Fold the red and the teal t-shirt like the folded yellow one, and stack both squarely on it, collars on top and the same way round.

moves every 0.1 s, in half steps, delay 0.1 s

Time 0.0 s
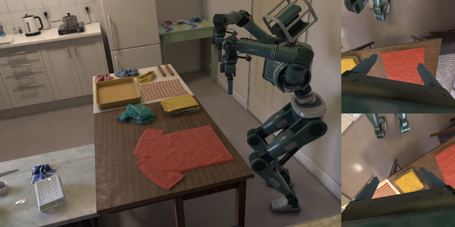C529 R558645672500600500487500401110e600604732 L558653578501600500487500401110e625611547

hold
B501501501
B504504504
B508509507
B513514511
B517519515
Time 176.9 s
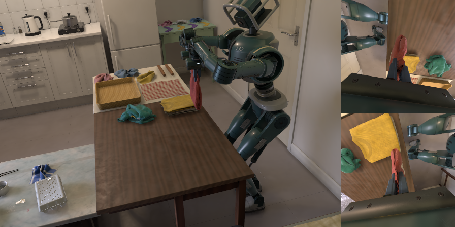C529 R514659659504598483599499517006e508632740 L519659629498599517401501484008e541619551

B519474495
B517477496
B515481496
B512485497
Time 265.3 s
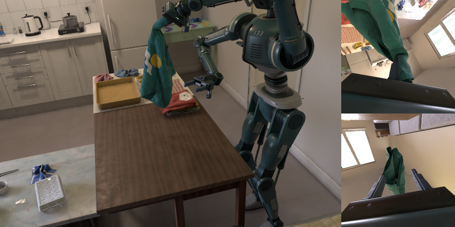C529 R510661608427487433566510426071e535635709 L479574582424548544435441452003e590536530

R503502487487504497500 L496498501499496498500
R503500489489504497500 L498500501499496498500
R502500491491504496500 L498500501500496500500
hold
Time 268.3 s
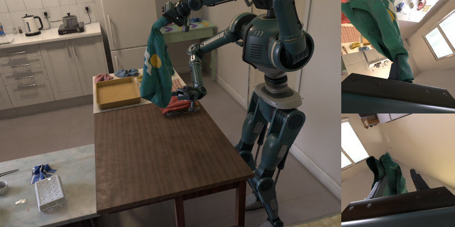C529 R486659582435472430573500432065e524638686 L478574582423548542436441450003e590535533

R482490480
R485490481
R485492483
R488492485
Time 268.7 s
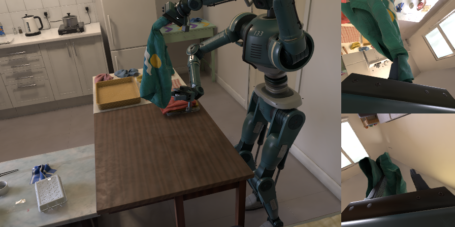C529 R483657578435472430573500432065e523638683 L478574583423548542436441450003e590535533

R491494488
R494496493
hold
hold
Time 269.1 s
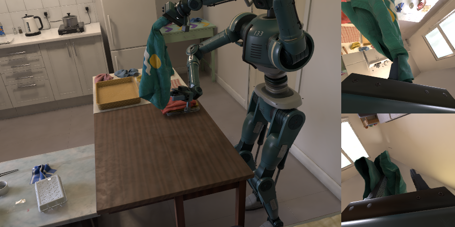C529 R481656576435472430573500432065e522638681 L478574583423548542436441450003e590535533

hold
hold
R500500500
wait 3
R498500499500500500490
R497498497500500500480
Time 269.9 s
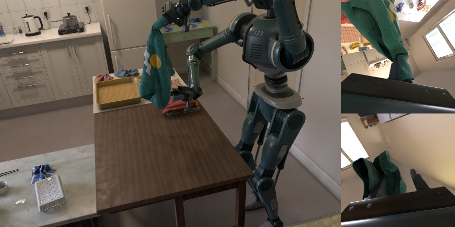C529 R481656576435472430573500432064e522638681 L478574582423548542436441450003e590535533

R496498495
R496498495500500500484
R497498497
R498498499
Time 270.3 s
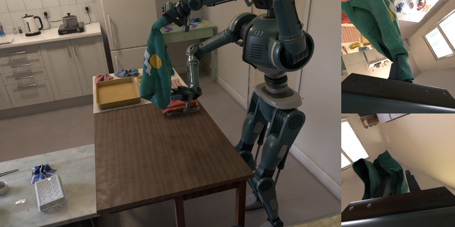C529 R480656575435472430573500432035e522638681 L478574582423548542436441450003e590535533

R498500499
R499500498500500500491
R500500500
R500500500500500500490
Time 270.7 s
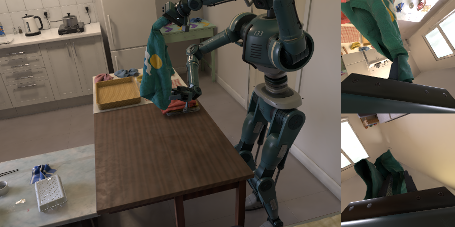C529 R480656575435472430573500432026e522638680 L478574582423548542436441450003e590535533

hold
hold
hold
R500500500500500500492
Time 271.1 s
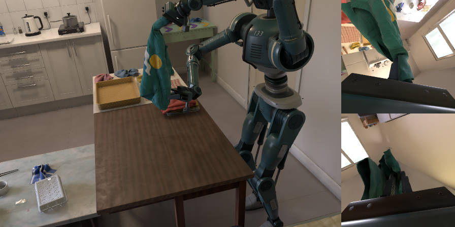C529 R480656575435472430573500432017e522638680 L478574582423548542436441450003e590535533

hold
hold
hold
R500500500500500500495
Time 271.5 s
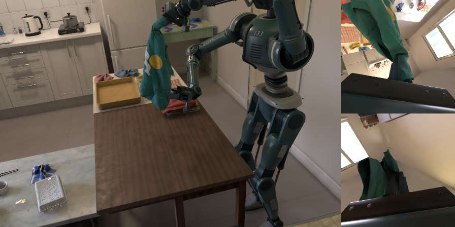C529 R480656575435472430573500432007e522638680 L478574583423548542436441450003e590535533

hold
hold
hold
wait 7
Re518528512
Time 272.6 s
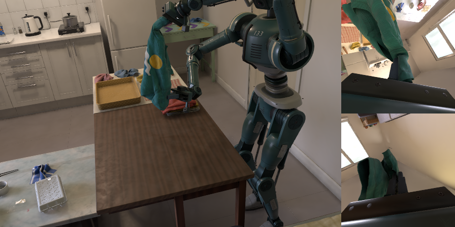C529 R480656575435472430573500432004e522638680 L478574583423548542436441450003e590535533

Re534550518
Re540556518
Re539552514
Re542552509
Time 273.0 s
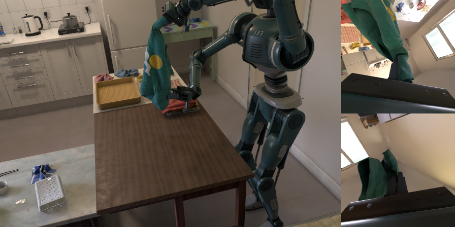C529 R480656575435472430573500432004e530648684 L478574583423548542436441450003e590535533

R500498500e543552505
Re546550500
Re546548496
R501500502498500501500e549546491
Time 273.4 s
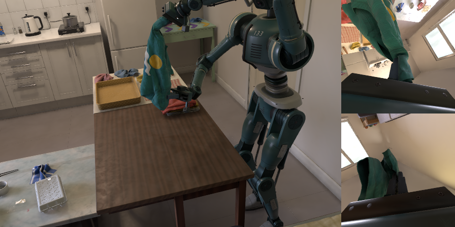C529 R480656575435472429573501432004e539659684 L478574583423548542436441450003e590535533

Re549546489
Re550544484
R500498500e550540480
Re548534477
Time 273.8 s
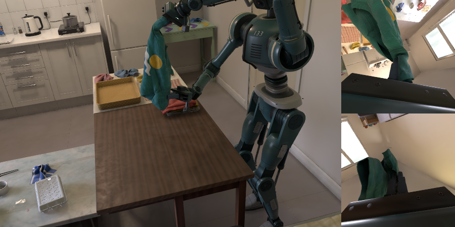C529 R480656575435472430573500432004e550668681 L478574582423548542436441450003e590535533

R501500502502500499500e542528480 L501500498
R500498508504500501500e529518494 L503500487500502500500
R502492514509498502500e522510504 L504500476500504500500e500512463
R502490516513498503500e522510506 L504500470500504500500e497518453
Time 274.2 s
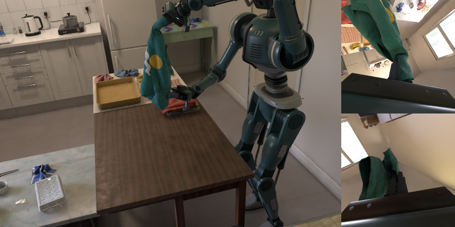C529 R480655577435474428574503432004e557673679 L479574580424548543435441451003e590536529

R505486517511496503500e533514499 L503502466498504501500e499520451
R507480517512494505500e547524481 L505500464498506501500e501522450
R500486523516498504500e554526469 L506502461498506501500e502526448
R497488528519500503500e545520473 L507502459499506502500e502530446
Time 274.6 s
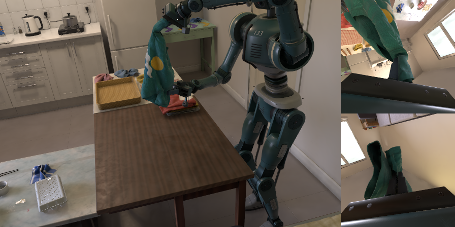C529 R481652581438480424575512435004e566677675 L480574573425549545434440455003e590541519

R497486528519498503500e527510486 L507504457499506502500e502534446
R497482528519496503500e510502497 L505502457498508501500e500536446
R499480525520496505500e495496512 L504502455498508501500e500540448
R497478528522496504500 L506504453496508501500e501542450
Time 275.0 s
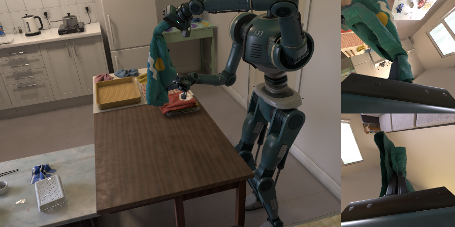C529 R480648587440490421576523439004e569678675 L481574563427549548432439459003e590548507

R497474528524496504500 L506506455497508503500e503540458
R497472526524496506500 L504506455499510502500e503534464
R495472526524496506500 L505504457498510501500e502532468
R494470524524494506500 L505506457498510501500e503530472
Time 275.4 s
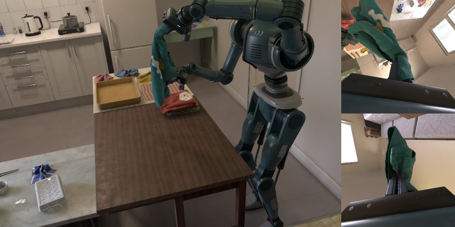C529 R480643592442502419576536447004e564676679 L482575554430549552430437465003e591556499

R494468524526494505500 L503508460497508503500e504526476
R494464522526496505500 L502508462499506502500
R492462523526496505500 L503512464498504501500
R490462524526494505500 L503516464498504501500
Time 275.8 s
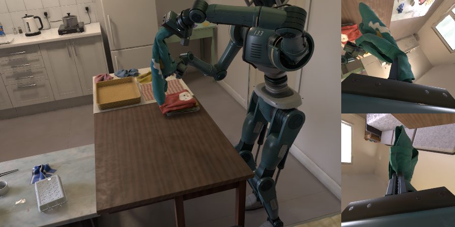C529 R478635597444516418576548457004e554670684 L483578545432549555430436469003e592561494

R488458524526494505500 L503518466499506502500
R485456523526494505500 L503520466499506502500
R485454521526494505500 L503524466
R484454519526494505500 L502524470498504501500
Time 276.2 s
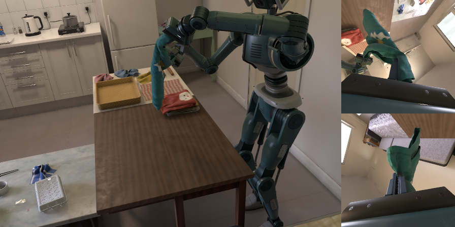C529 R475626602447530421576558471004e542659689 L483582538433548557429435473003e593567491

R484454517526496505500 L501524475498506501500
R481454515526496505500 L499522475499504502500
R482456511524496506500 L500522477499504502500
R484458509524496506500 L500520479
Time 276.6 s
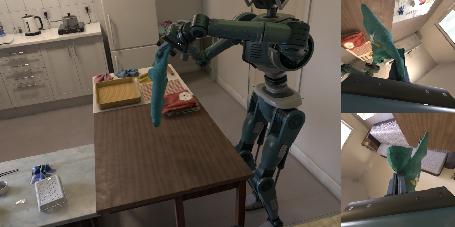C529 R471616606448542426574565485004e531647689 L484587533435548559429433476003e593571488

R483460505522496506500 L499518482498504501500
R482460503522496504500 L498518484499504502500
R484462502522496504500 L496518486497504503500
R486466502520496505500 L499516488
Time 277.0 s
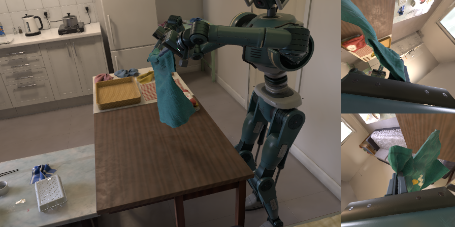C529 R468608607448552433572569498004e523635686 L483591529436548560430432479003e592574487

R486468502518496503500 L499514490499502502500
R485468500518496503500 L498514492499504502500
R485470500516496504500 L496514493497504503500
R485474500514498505500 L496514493
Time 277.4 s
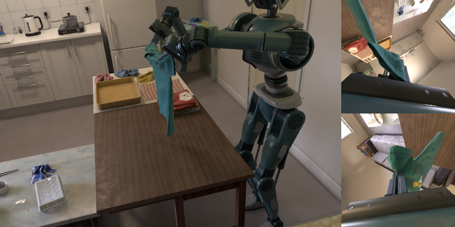C529 R465601607449559438570571509004e518625683 L483594527436548560430431481003e592576486

R486476502513498503500 L498510494
R490478501513498503500 L499510496499502502500
R492482500511498501500 L499508496
R496490499
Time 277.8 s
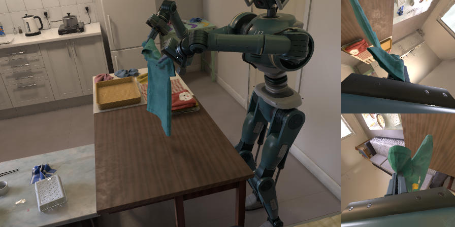C529 R462597607448564443569570517004e516618680 L482596526436547561431430482003e592578486

R498496501 L500500500
hold
L500500500
hold
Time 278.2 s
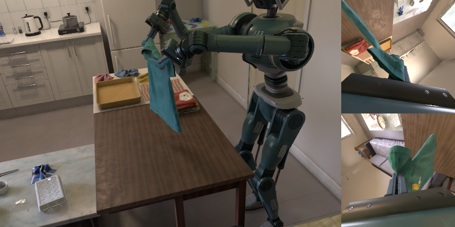C529 R462596607448564443569570517004e516618680 L482596526436547561431429482003e592578486

hold
hold
hold
hold
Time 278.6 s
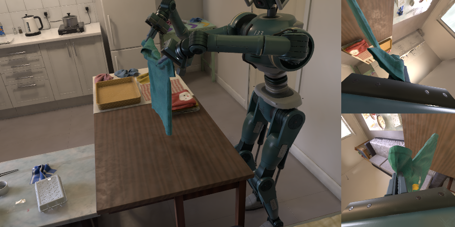C529 R462596607448564443569570517004e516618680 L482596526436547561431429482003e592578486

hold
hold
hold
hold
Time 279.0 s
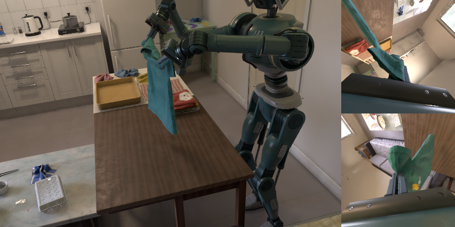C529 R462596607448564443569570517004e516618680 L482596526436547561431429482003e592578486

hold
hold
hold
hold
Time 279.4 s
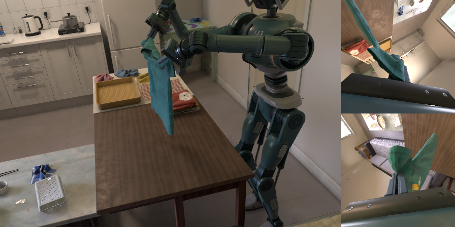C529 R462596607448564443569570517004e516618680 L482596526436547561431429482003e592578486

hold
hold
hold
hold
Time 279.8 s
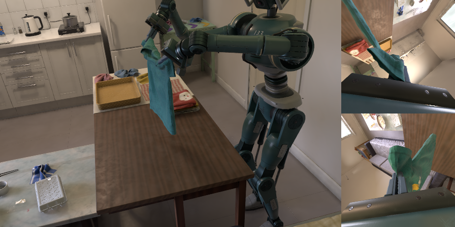C529 R462596607448564443569570517004e516618680 L482596526436547561431429482003e592578486

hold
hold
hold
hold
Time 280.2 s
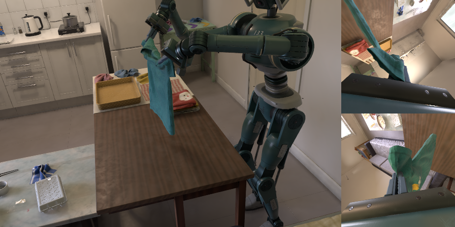C529 R462596607448564443569570517004e515618680 L482596526436547561431429482003e592578486

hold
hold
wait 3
B501501500
B506505500
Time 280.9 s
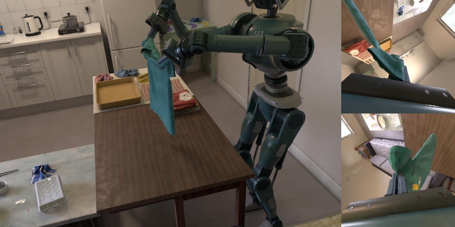C529 R462596607448564443569570517004e515618680 L482596526436547561431429483003e592578485

B514514499
B521522498
B526527498
B527527499
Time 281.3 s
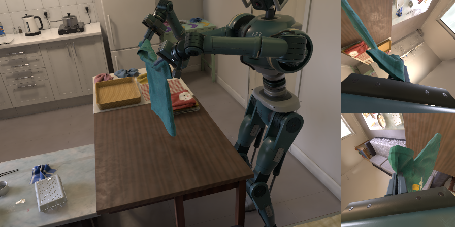C529 R456596598448564443569570517004e510618671 L476596517436547561431430483003e585578476

B523523499
B515515499
hold
hold
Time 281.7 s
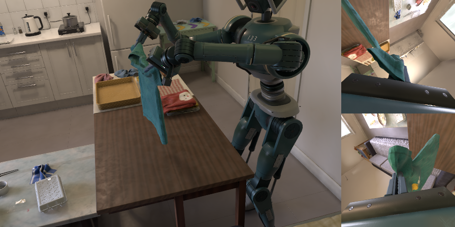C529 R451596589448565444569570517004e505618662 L470596508437547561431430483003e580578467

hold
hold
hold
hold
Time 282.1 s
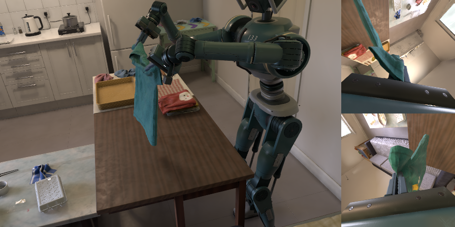C529 R451596590448564444569570516004e505618663 L471596509436547561431430483003e580578468

hold
hold
hold
hold
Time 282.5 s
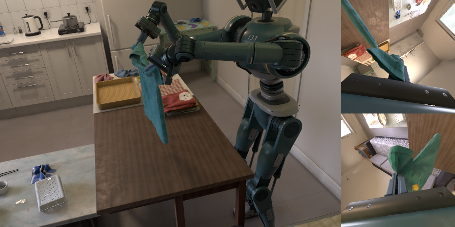C529 R451596590448564444569570516004e505618663 L471596509436547561431430483003e580578468

hold
hold
hold
hold
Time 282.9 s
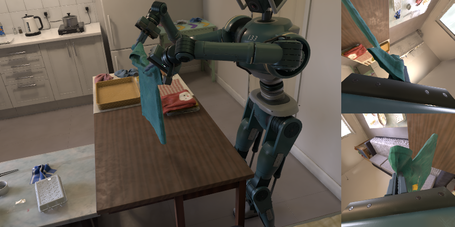C529 R451596590448564444569570516004e505618663 L471596509436547561431429483003e580578468

R485504500 L487504499
R473508501501500502500 L473508501499498502500
R463514502499500504500 L465514501497498503500
R461516502 L463516500497498503500
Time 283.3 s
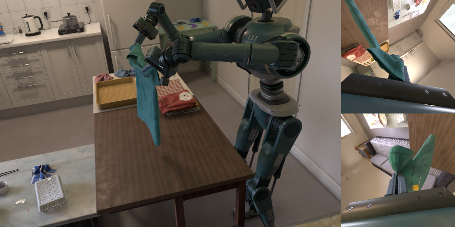C529 R446598590447563444568571516004e505618662 L466598509435547560432429483003e577578469

R463516502499500504500 L463516500497498503500
R461518500499500504500 L460520498497496503500
R457522501499498504500 L461524500497496503500
R457526501499498504500 L459524501497498505500
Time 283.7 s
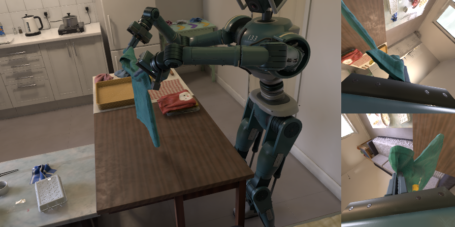C529 R438602590446562443566573516004e505619661 L458602509433547558434427483003e570580472

R457528503499500504500 L459528501497498505500
R457532503500500506500 L459532501495496505500
R457534503500500506500 L459534503495496504500
R460536505499500504500 L459536503495496505500
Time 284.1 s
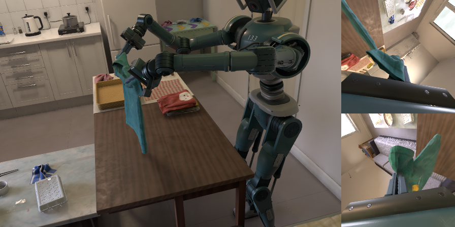C529 R429608591444559442563576516004e506622660 L449608510431547555437424484003e562584476

R458542505497500505500 L458542505497498505500
R458546505498500507500 L457548503499498504500
R458554505500500506500 L457554503499500504500
R460560505500500506500 L460560505498500507500
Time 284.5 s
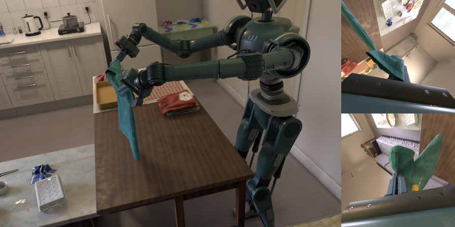C529 R420618592442557441560578516004e506625659 L440618511429545554439422485003e554591481

R464564506498500507500 L466566505498500507500
R474566505498502507500 L474568505498500507500
R488568503 L488568503
R505570503499500504500 L504568501499498504500
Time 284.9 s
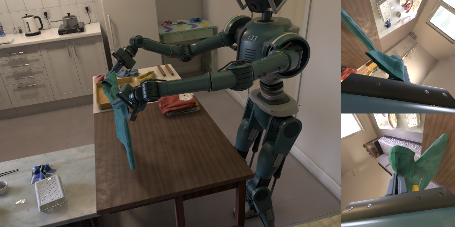C529 R414633593439554441557581514004e508632658 L434633512427543553443419486003e549601485

R522570506499500504500 L522570504499500504500
R534572509499500504500 L535574507499500504500
R541570512499500504500 L540570510499500504500
R542568511 L542568511499500504500
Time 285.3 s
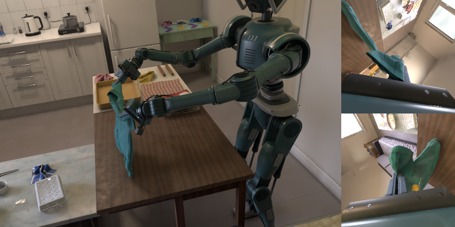C529 R420648594438551441555583514004e515643664 L441648513425541553445417486003e555609479

R545566513499500502500 L547566512
R549564513499500502500 L551564513499500502500
R554560514499500502500 L554560514
R556558516 L558558513499502502500
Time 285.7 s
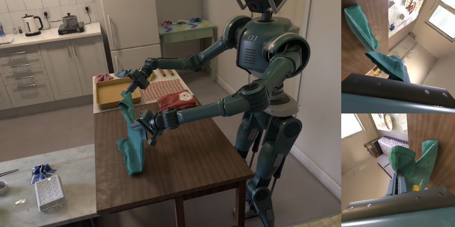C529 R431662597437550441553584513004e525652672 L451662516424540552447416486003e563617474

R558556515499500502500 L559556513499502502500
R561556517499500504500 L560556515
R561552517 L561552517501500502500
R562550516 L562550516
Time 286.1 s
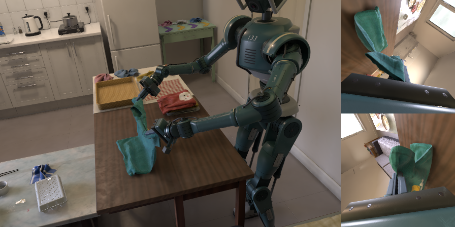C529 R443674601436548440551585513004e536659680 L464673519424539552448416487003e572625470

R562548516502502501500 L562550516501500502500
R562546514 L562546516
R561544517502504499500 L562544516
R561544517e562522516 L562542516
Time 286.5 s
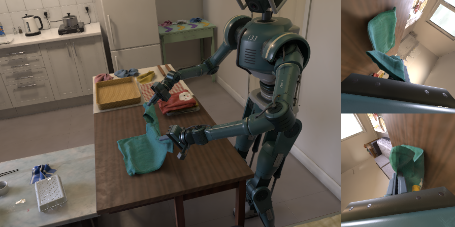C529 R457683604435549442551585513004e548663686 L477683523424538552449415487003e583632468

R562540516502502501500 L562540516
R562538514502502501500 L562538514
R560536515502504499500 L560536515
R558536515 L560536515
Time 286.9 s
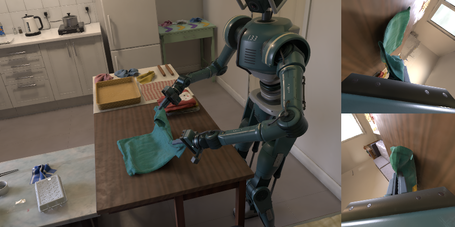C529 R470692607434549444552585513004e562667689 L491692526424538552449415487003e594639468

R556532516502502499500 L558532515499500498500
R556530516503502497500 L556530516501500498500
R554528514503504497500 L554528514501500496500
R553526512503504497500 L553528512501500496500
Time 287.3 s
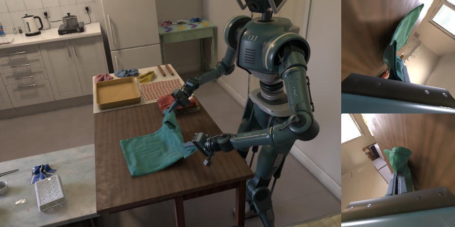C529 R482698610433551446553583514004e574667691 L503698529425539552447416487003e604643469

R551524513 L551524513501500496500
R549522512501502498500e551498503 L549522513
R547524512503502495500e548498499 L547522512501500496500
R544520511503502495500e542496501 L545522513503500495500
